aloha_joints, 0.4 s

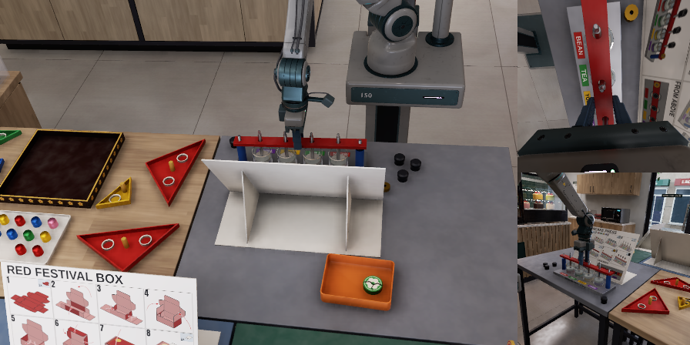R joints 62 33 41 113 -30 45 -96, 457 -233 111, 0 1 -100, 100 2 0, 32. Torso joints 529. Base. Camera 1677 3 1202, -69 -20 -69, -19 98 -10
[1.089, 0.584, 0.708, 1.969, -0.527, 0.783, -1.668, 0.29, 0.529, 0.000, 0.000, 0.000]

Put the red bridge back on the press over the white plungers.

[1.085, 0.598, 0.700, 1.971, -0.533, 0.774, -1.668, 0.00, 0.529, 0.000, 0.000, 0.000]
